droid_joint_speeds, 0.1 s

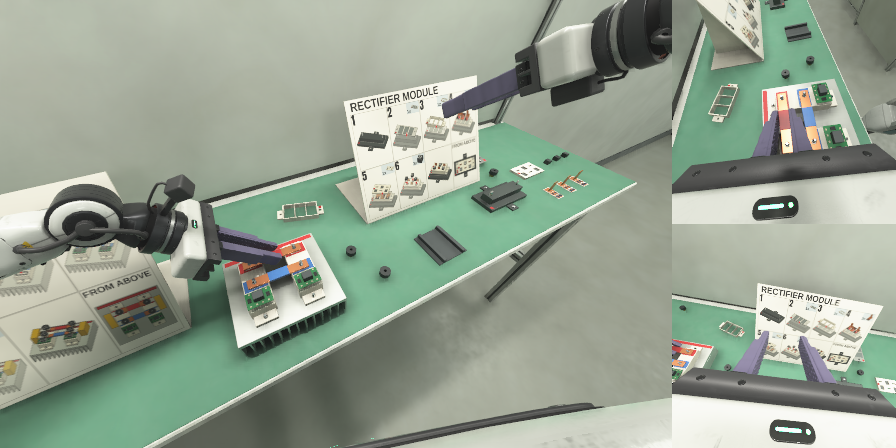R joints 134 77 -109 119 -91 58 26, 529 -287 316, 74 27 -62, 34 -94 0, 56. L joints 70 58 -77 119 -88 48 -19, 443 71 91, 20 -68 -71, -96 -29 0, 19. Torso joints 385. Base. Camera 149 -12 474, 67 -10 -73, -15 -99 0

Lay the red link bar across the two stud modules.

[0.00, 0.00, 0.00, 0.00, 0.00, 0.00, 0.00, 0.56, -0.01, 0.01, 0.01, 0.01, 0.00, -0.03, -0.01, 0.75, -0.001, 0.000, 0.000, 0.00]
